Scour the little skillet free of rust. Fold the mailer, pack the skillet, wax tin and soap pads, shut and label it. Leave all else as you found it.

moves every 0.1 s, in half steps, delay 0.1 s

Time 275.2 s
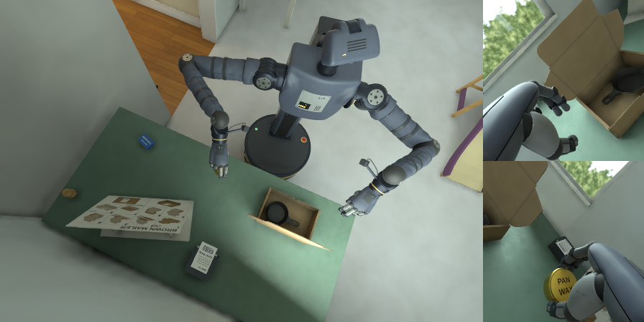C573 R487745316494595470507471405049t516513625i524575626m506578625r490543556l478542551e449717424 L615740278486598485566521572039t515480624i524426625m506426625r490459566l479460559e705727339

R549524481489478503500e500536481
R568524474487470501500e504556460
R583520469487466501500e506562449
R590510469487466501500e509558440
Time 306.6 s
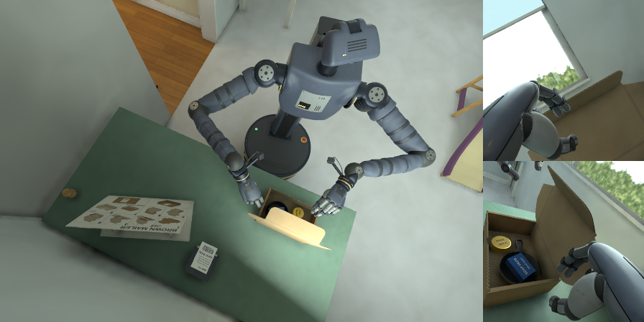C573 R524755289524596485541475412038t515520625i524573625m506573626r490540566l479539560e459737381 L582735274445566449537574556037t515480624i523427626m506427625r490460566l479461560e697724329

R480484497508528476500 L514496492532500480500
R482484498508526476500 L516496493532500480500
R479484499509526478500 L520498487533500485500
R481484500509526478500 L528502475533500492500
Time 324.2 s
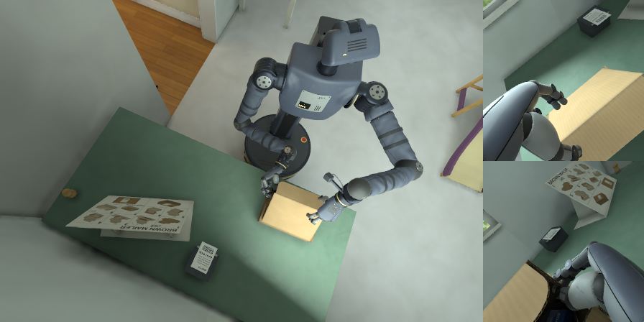C573 R543771293508523403400500492001t517538624i525554627m506553627r490543556l478542551e510789393 L582741277496598517555487582066t515494624i524412625m507413625r490459566l479461560e673718312

L446520516493518477500
L466538509497510486500
L489554503e489510498
L500540500
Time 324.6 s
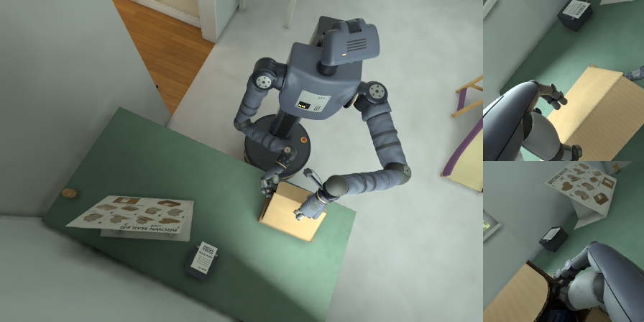C573 R543771293508523403400500492001t517538624i525554627m506553627r490543556l478542551e510789393 L573747280512598514561481577066t515494624i524412625m507413625r490459566l479461560e658716308

L501514498
hold
L500502500
Rt499516494i498493498m500494497
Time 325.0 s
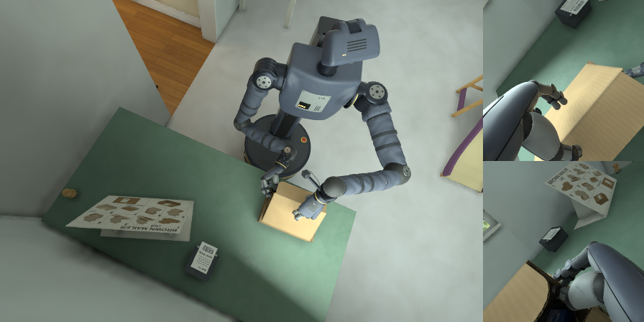C573 R543771293508523403400500492001t517538624i525554627m506553627r490543556l478542551e510789393 L573750279512598514561482577066t515494624i524412625m507413625r490459566l479461560e659718308

Rt499505498i499498499m500498499 L504504505499496502500
R501506498t500499500i500501500m500501500 L506504509499494502500
R501506498502498501500t500498500i500502500m499502500 L508504510499492502500
R501504498t500497500i501507501m500504500 L508504510497492501500
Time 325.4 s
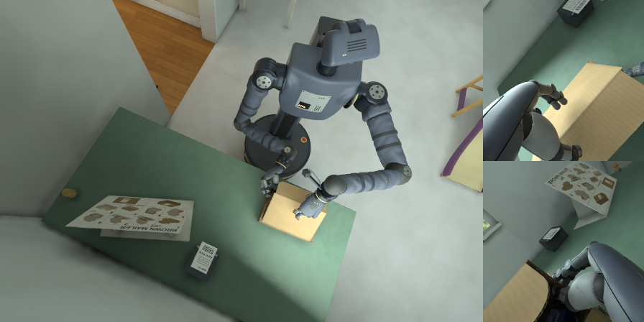C573 R543771293508523403400500492004t517536624i525554627m506554627r490543556l478542551e510789393 L574750281510599514559483579066t515494624i524412625m507413625r490459566l479461560e660718308

Rt500497500i501508501m500505500
R502502501500500500500t499488500i499516498m500513499r500498504l500498504 L502504501500498500500
Rt499481500i499525496m500519498l500499503
R501500506t499475500i499528495m500523499r500498507l501498506
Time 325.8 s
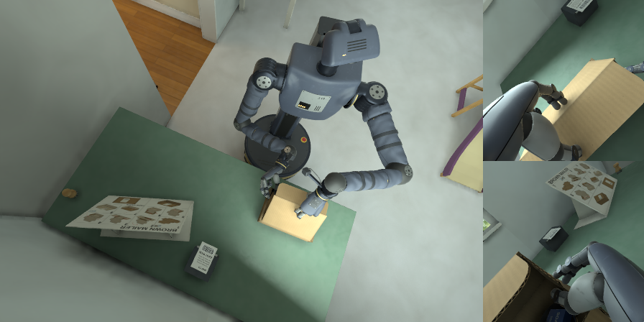C573 R543771293508523403400500492020t516528624i525564628m506563626r490542558l478540553e510789393 L574750281509599513556484581067t515494624i524412625m507413625r490459566l479461560e661718309

R505496526t499473500i499525499m500524500r500500504 Lt500499500i500501500
R503494549t500476500i499522501m500526500r500500503l500500503e493502526
R479486556t500482499i500518500m500524499r500500502l500500502e472498534
R454476551t500488498i500511499m500516499r500500502l500500502e452492536
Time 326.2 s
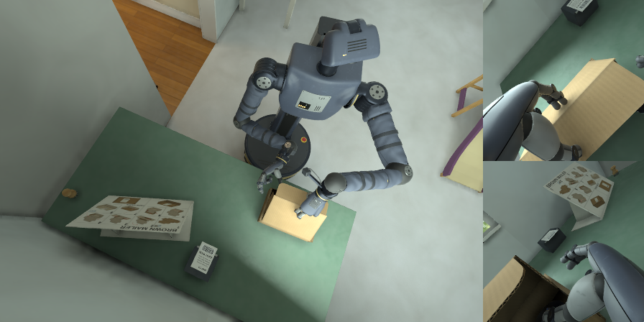C573 R543769301508523403400500492085t515496625i523598626m506595626r490541563l478540557e510789396 L574750281509599513556484581066t515494624i524412625m507413625r490459566l479461560e661718309

R436472538500496500500i500505499r500500502e437482534
R434476523502490501500r500500502e424472531
R450486502506480506500
R467496484507472507500r500499501
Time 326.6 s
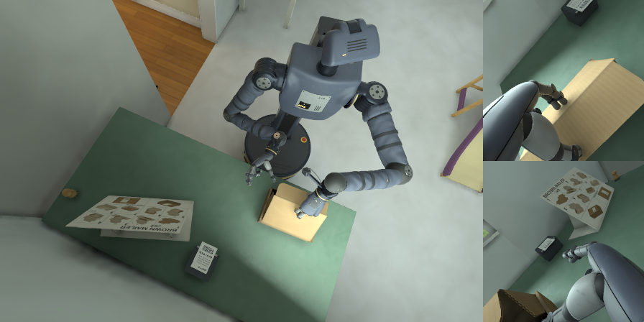C573 R530764308513525404401499486096t515488623i524606624m506606625r490541565l478539559e496786404 L574750282510599513556484581066t515494624i524412625m507413625r490459566l479461560e661718309

R475500475510468506500
R476502474510466506500 L497502501
R477502472509464508500e416432502 L483502508t500499500i500502500
R477504472511464509500e421424498 L464504516
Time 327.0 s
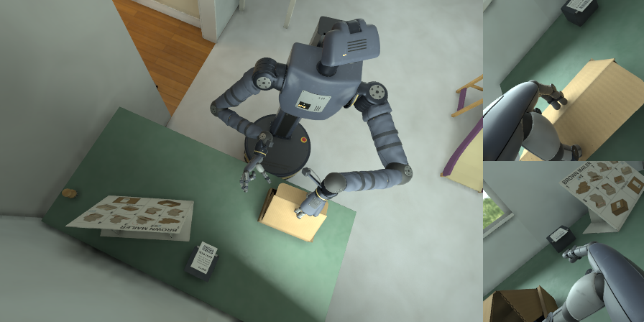C573 R526764302535532412408496462096t515488623i524606624m506606625r490540566l478539559e479776407 L574750282509599513556484581066t515494624i523412625m507413625r490459566l479461560e661718309

R477504472512464507500e430424499 L456504517
R477504472510464506500e439424500 L455502519
R477502472509464508500 L455502519i501501501
R477502472511464509500 L456504517
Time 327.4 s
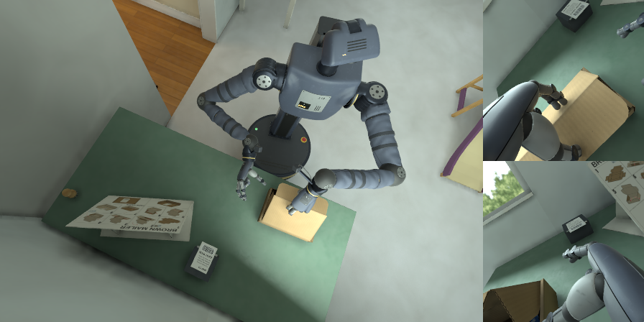C573 R522764297554541427422494438096t515488623i524606624m506606625r490540566l478539559e464760406 L564750285510599513556484581065t515494624i523413625m507413625r490459566l479461560e654718307

R477504472512466507500 L456504517
R479504470512466507500 L459502517
R479504470511464509500 L475502510
R479504470509464508500
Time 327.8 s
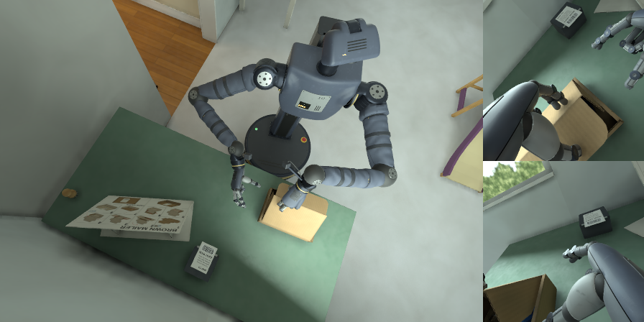C573 R519765291569550447441496420096t515488623i524606624m506606625r490540566l478539559e456745404 L555750289510599513556484581065t515493624i524413626m507413625r490459566l479461560e645717306

R483504471509466508500
R486504473511470509500e486424454
R494506472510472514500e493432451 Li500501499
R502508471508472517500e503450446
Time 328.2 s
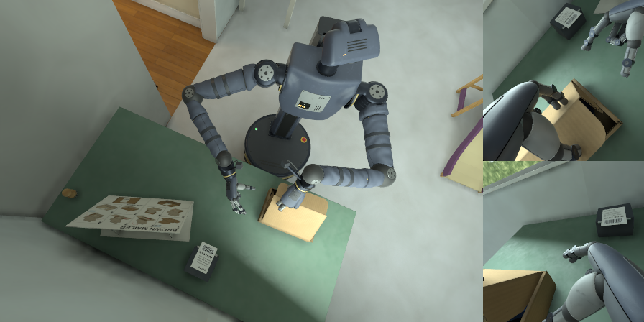C573 R515766286575558469462499407096t515488623i524606624m506606625r490540566l478539559e452730395 L555750289510599513556484581065t515493624i524413626m507413625r490459566l479461560e644717306

R515512472508472521500 Lt500501500
R521514473510472525500
R523514474510472525500
R521514473509472524500 Li499500500
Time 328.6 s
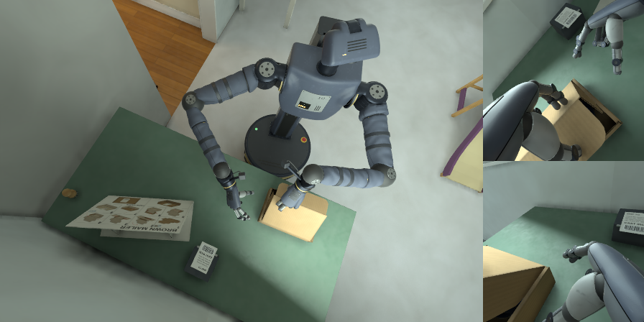C573 R518769280569571489482501402096t515488623i524606624m506606625r490540566l478539559e454724383 L555751289510599513556484581066t515494624i524413625m507413625r490459566l479461560e644717306

R522516472509474524500
R524514473507474526500
R524514473507474526500
R523516474509474524500
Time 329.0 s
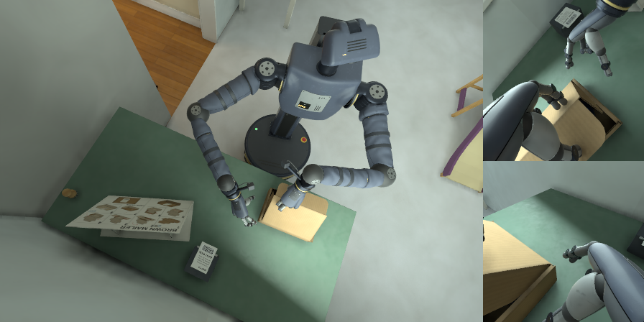C573 R523772275555583506502506400096t515488623i524606624m506606625r490540566l478539559e461724371 L555751289510599513556484581066t515494624i523413625m507413625r490459566l479461560e644717306

R516512482507482519500
R507506493 Li500500501
hold
Lt500499500
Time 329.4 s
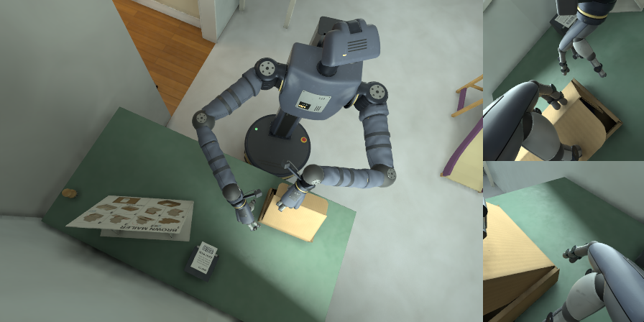C573 R525774272545588515512511401096t515488623i524606624m506606625r490540566l478539559e467723362 L555751289510599513556484581066t515494624i523413626m507413625r490459566l479461560e644717306

hold
hold
Li501500499
R500502500
hold
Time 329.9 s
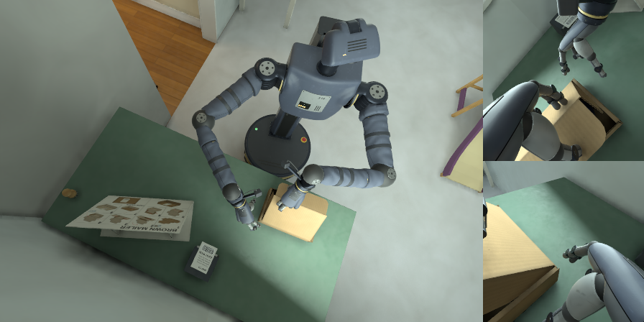C573 R525774272545588515512510401096t515488623i524606624m506606625r490540566l478539559e466723362 L555750289510599513556484581066t515494624i524413625m507413625r490459566l479461560e644717306

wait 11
Lt499500500
hold
hold
hold
hold
hold
hold
hold
Lt500500501
hold
hold
hold
Lt500499499i499502500m500502500
Lt501493500i499505501m500505500r500500498l500500498
Lt501488499i499507500m500507499r500500497l501500497
Lt500495500i500505500m500503500
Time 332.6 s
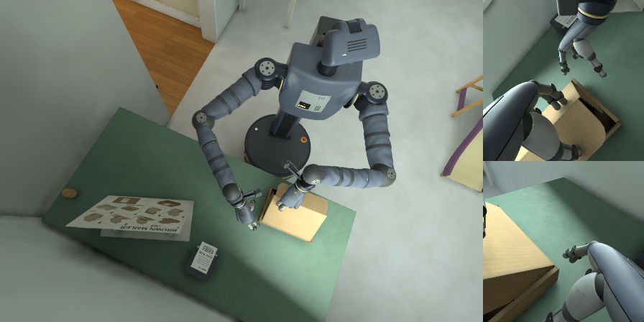C573 R525774272546588515512510401096t515488623i524606624m506606625r490540566l478539559e466723362 L555750289510599513556484581063t515492625i523413625m507415625r490459565l478461559e644717306

Lt500496500i500507500m500503500r500500497l501499497
Lt500497499i500508500m500504500r500500497
Lt500498500i500506500l500500498
Lt500500499m500502500r500499498l500499499
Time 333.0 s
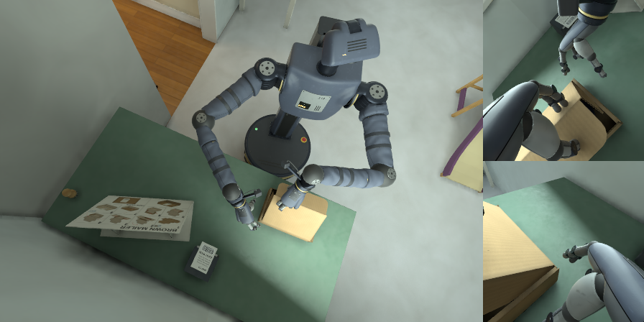C573 R525774272546588515512510401096t515488623i524606624m506606625r490540566l478539559e466723362 L555750289510599513556484581052t515486625i523418625m507420625r490460561l479460555e644717306

Lt500503500r500499500
Li500502500m500499501l500500501
Lt500505501i500497500m500494501r499500504l500500503
Lt500507500i500492500m500491500
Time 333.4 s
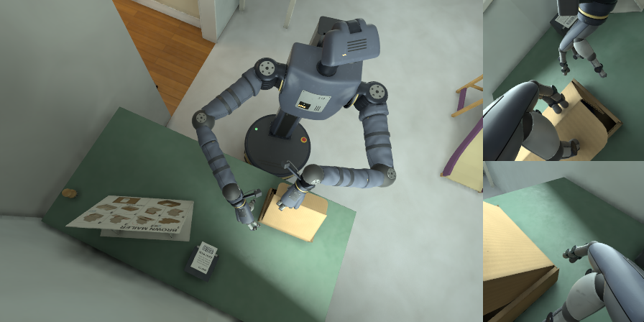C573 R525774272546588515512510401096t515488623i524606624m506606625r490540566l478539559e466723362 L555750289509599513556484581051t515486624i523419625m507421625r490459560l479460555e644717306

Li500491500l500500503
Li500494500m500496500r500500502
Li500499500
R507510500 Li500502500r500500502
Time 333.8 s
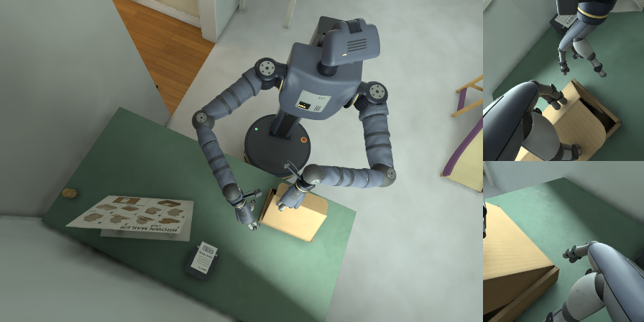C573 R525774272546588515512510401096t515488623i524606624m506606625r490540566l478539559e466723362 L555751289510599513556484581066t515493624i524411625m507413625r490459564l478460558e644717306

R525530497 L501502498r500501501l500501501
R539544498e515510483 L503504499r500501501
R539540505e510504487 L505508503495500504500
R529528514 L506514509490500508500l501500500
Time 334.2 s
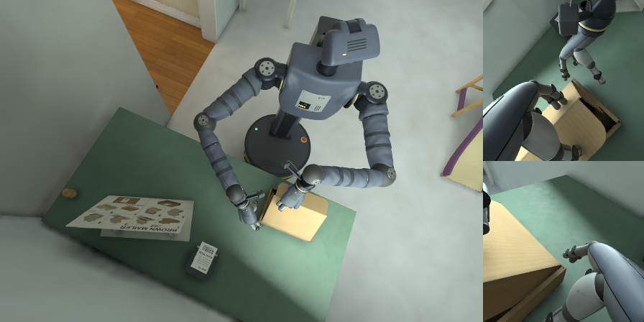C573 R530779272546588515512511401096t515488623i524606624m506606625r490540566l478539559e468725360 L555751289510599513556484581066t515493624i523412625m507412625r490460566l478461559e644718306

R516514512 L507522511483500513500t499501500
R505506508 L507528511476500516500
R502504504 L506532509474500519500
L504534505474500519500
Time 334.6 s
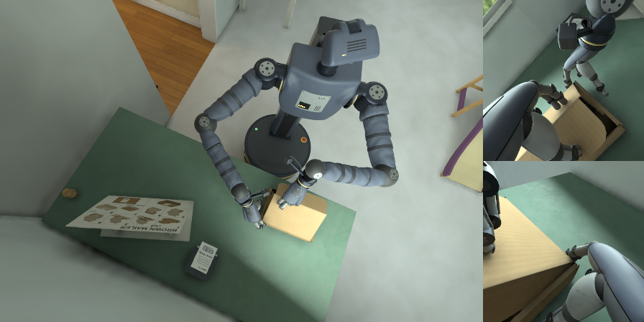C573 R534782274546588514512510401096t515488623i523607624m506606625r490540566l478539559e469725360 L556754290501600500557499582066t515494624i524412625m507412625r490460566l479461559e650722307

R502502501 L502536497478500517500t499500501
L497536489484502511500e516522508
Ri501497501 L493534481e505510503
L491530473501500498500
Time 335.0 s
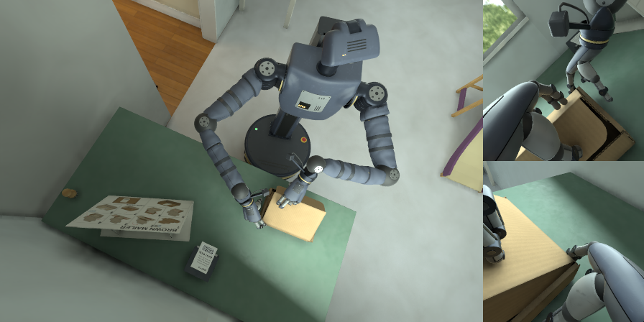C573 R534782274546588514511510401096t515488623i523608623m506606625r490540566l478539559e469725360 L556761289489598485556519580068t515495625i524413625m507413625r490460566l479461559e656729309

Ri501496501 L489528469508500495500t499497500
L491528473505500496500t499496500
Ri501496502 L499528487496500502500t499494500
L505530503488500509500t499492500
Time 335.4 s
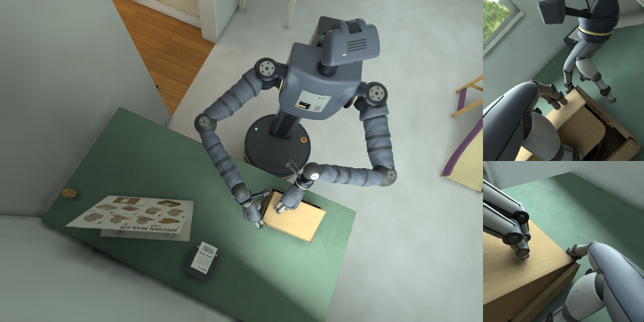C573 R534782274546588515511510401096t515488623i523607623m506606625r490540566l478539559e469725360 L554766284491599488557515581071t515499624i524413625m507413625r490460566l479461559e653730309

Ri501495502 L507532511484500511500
L507530511485500509500t498492500
Lt499492500
L502512501499500502500i500503500
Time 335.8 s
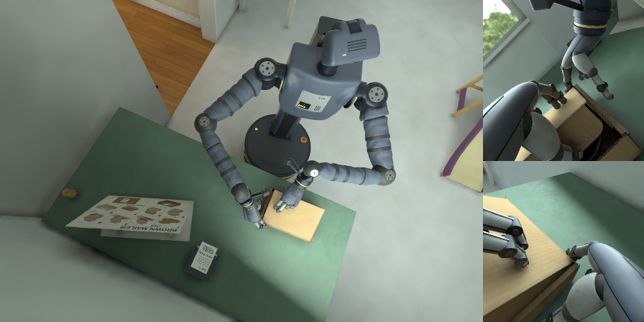C573 R534782274546588514511510401096t515488623i523607624m506606625r490540566l478539559e469725360 L555770286484596478555527579070t515496624i524410625m507411625r490460566l479461559e657736311

Ri501495501 Lt499492500i500504500m500503500
Ri501494501 Li500505500
Lt499492500m500504500
Ri501494502 Lt499492500i500506501
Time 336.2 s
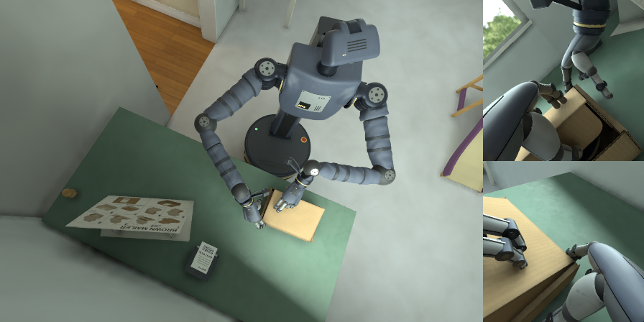C573 R534782274546588515511510401096t515488623i524606624m506606625r490540566l478539559e469725360 L555771286483596476555529578069t515495624i524410625m507411625r490460566l479461559e658736311

Ri501492503 Lm499504500
Ri501490503 Lt499492500i500506501m499505500
Ri500488503 Lt499491500i500507500
Ri500488503
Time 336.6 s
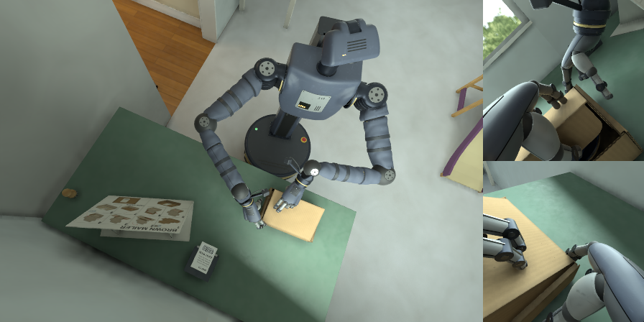C573 R534782274546588514511510401096t515488623i524605624m506606625r490540566l478539559e469725360 L555771286483596476555529578068t515495624i524411626m506411625r490460566l479461559e658736311

Ri500488503
Li500506500
Lt500492500
Ri500490502 Lt501492500
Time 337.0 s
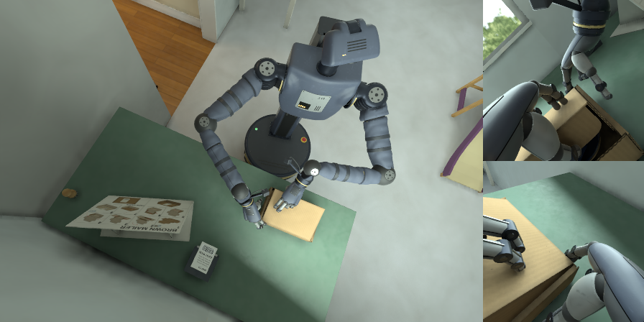C573 R534782274546588514511510401096t515488623i524602625m506606625r490540566l478539559e469725360 L555771286483596476555529578065t514494624i524413625m506413625r490460566l479461559e658736311

Li499505500
Lm500503499
hold
hold
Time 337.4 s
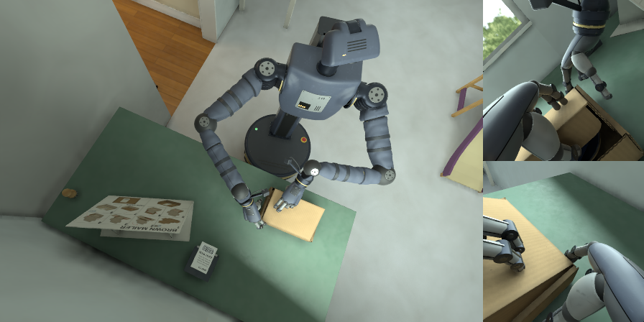C573 R534782274546588514511510401096t515488623i524600626m506606625r490540566l478539559e469725360 L555771286483596476555529578065t514494624i524413625m506413625r490460566l479461559e658736311

Lt502492500m501502500
Li499504501
hold
Lt502493501m500501501
Li499504500
L501508498
hold
L501508498501498498500m500501500
Lt502494500
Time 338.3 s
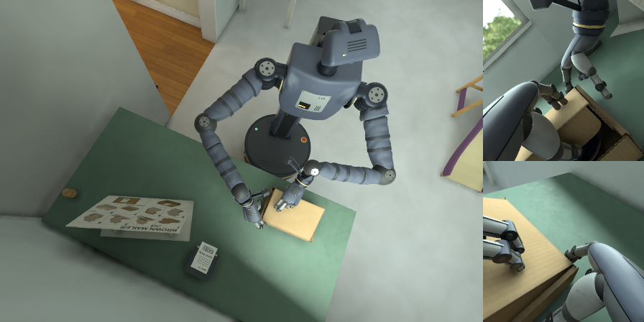C573 R534782274546588514511510401096t515488623i523600626m506606625r490540566l478539559e469725360 L555771286483596476555529578064t515493625i524413626m507413626r490460566l479461559e658736311

hold
Lm500501500
Ri500491502 Lt502494499i499503500
Lt502495499
hold
Lt501495500m499500500
Lt501495500
hold
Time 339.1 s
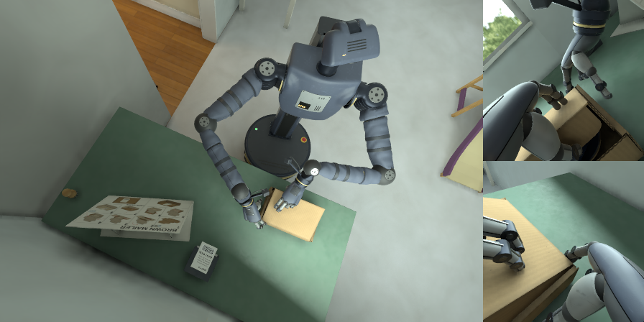C573 R534782274546588514511510401096t515488623i523600626m506606625r490540566l478539559e469725360 L555771286483596476555529578065t516493624i524413625m506413625r490460566l479461559e658737312

hold
Lt500495500
Lm500501500
hold
Lt500496501
Lm501501500
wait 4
Li500504500
hold
L502508501502500497500t499495500
L506510513507500493500
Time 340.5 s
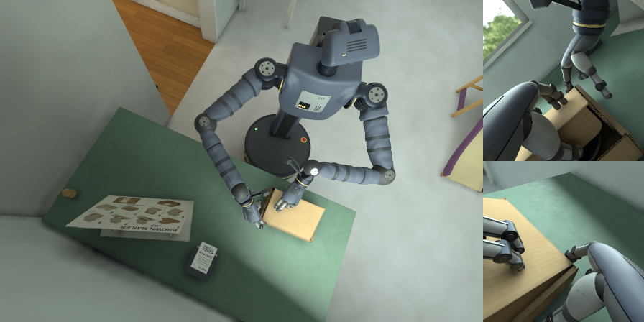C573 R534782274546588514511510401096t515488623i523600626m506606625r490540566l478539559e469725360 L555771286483596476555529578066t516494625i524413625m507413625r490460566l479461559e658737311

L508514521514500490500
L506516518522500483500m499502500
Ri500496501 L500514507530500479500t499495499e469468485
Ri500498500 L497516501530500479500m500505500
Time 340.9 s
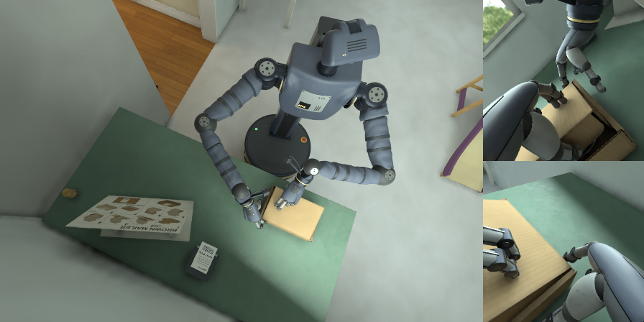C573 R534782274546588514511510401096t515488623i523595627m506606625r490540566l478539559e469725360 L556772290489598485556519581069t515494625i524411625m506409625r490460566l479461559e656735311

L497520501530500479500i499507501m500506500
Ri500499500 L500530504527500479500t499490500m500507500
Ri499498501 L501536506523502482500i500508501m501508500
L501530503517502487500t498487500m501509500
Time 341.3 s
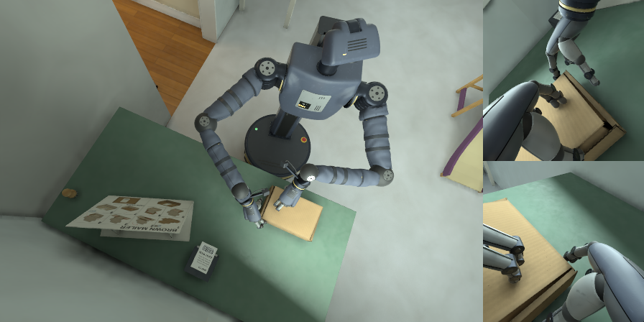C573 R534782274545588514512510401096t515488623i523596627m506606625r490540566l478539559e469725360 L556773291502600502557497582074t516499624i523410625m506409625r490460566l479461559e650731309

Ri500499500 Lt500500501i501507500m501500500
Ri500501499 Lt501505500i501504500m500497500
Ri501503499
Ri501503499 Li500503500
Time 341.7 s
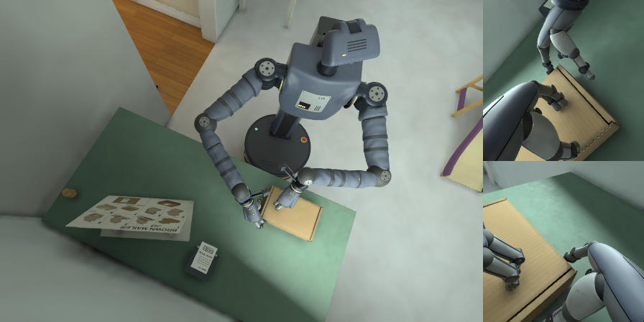C573 R534782274545588515512510401096t515488623i523596627m506606625r490540566l478539559e469725360 L556776291506599509557490582060t514490625i523415626m507415625r490460566l479461559e649731308

Ri501506499 Li500502500
Ri500507498 Lt500501500
Ri500506498 Li501501500m500499501
Li501501500
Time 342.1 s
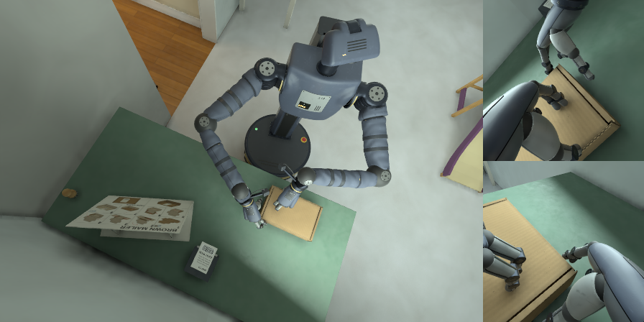C573 R534782274545588515512510401096t515488623i523603625m506606625r490540566l478539559e469725360 L556776291506599509557489582064t515493624i523415626m506413625r490460566l479461559e649731308

Li501500500m500499501
hold
Li500499500
Lm500499501
Li500498500
hold
Li500497500m500499501
hold
hold
Li500498500
Li500498500m501499501
Li500497500
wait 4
Li500498499
hold
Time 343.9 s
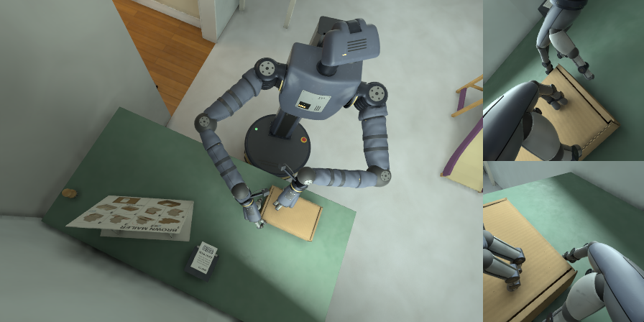C573 R534782274545588515512510401096t515488623i523601626m506606625r490540566l478539559e469725360 L556776291507599509557489581066t515494624i524412626m506413625r490460566l479461559e649731308

hold
Li500501500
Lm501498500
hold
hold
Li500501501m501498501
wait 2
Li500502500
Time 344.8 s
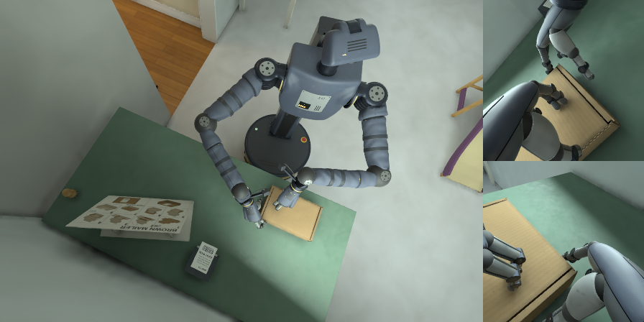C573 R534782274545588515512510401096t515488623i523601626m506606625r490540566l478539559e469725360 L556776291506599509557489581066t515494624i524412626m507413625r490460566l479461559e649731308

Lm500498501
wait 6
Li499500500
hold
hold
hold
hold
hold
Li501500500
hold
hold
Li500499500
hold
hold
hold
R474476493t500509501i500499499m500495500 L502468501t500495500i500504500m500503500
R449446492t500516501i500491499m500487500 L503428499t500487500i500512500m500512500
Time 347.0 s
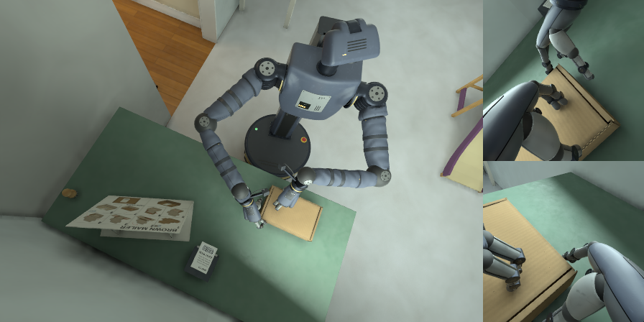C573 R534782274545588515512510401096t515488623i523601626m506606625r490540566l478539559e469725360 L556776291507599509557489581066t515494624i524413625m506413625r490460566l479461559e648731308

R437426506t500515501i501492499 L512416489500506500500e510450492
R442426521t500513500m500488500 L524434480500514500500t500498500i500501500m500501500e528458496
R450434520495502504500t500513500i500492499m500488500 L544458464500524500500t500493499i500502499m500502499r500500499l500500499e550474503
R457450513490506505500t500514500i500487500m500488500 L560478450499530502500t500502500i500501500m500501500r501500500l500500501e563484509
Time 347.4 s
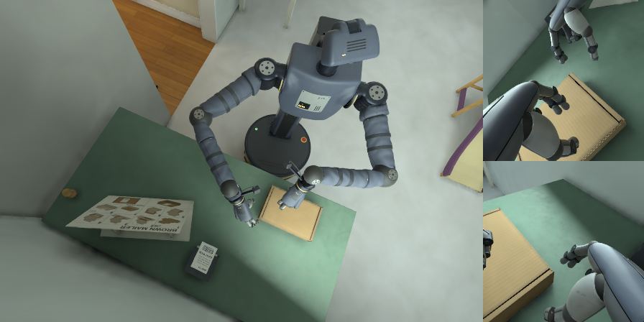C573 R522768275546588514511510401073t515504624i524592625m506593625r490540566l478539559e463720365 L559760289508599509561488578045t515483624i524423625m506422625r490460566l479461559e651723307

R465472507482512510500t500513500i500487500m500488500 L565488444501534503500t500495500i500506500m500506500r500500499l500500499e567494513
R473490502477516514500t500510500i500487500m500488500 L565490444501534503500t500500501i500502500m500502500r500500501l500500501
R477498500474516515500t500509500i500488500m500488500 L564492446499534502500t500496500i500501500m500501500r499500500
R478500498474516515500t500498500i500499500m500498500 L565490444497534501500t501489499i499504500m500504499r500499498l500500498
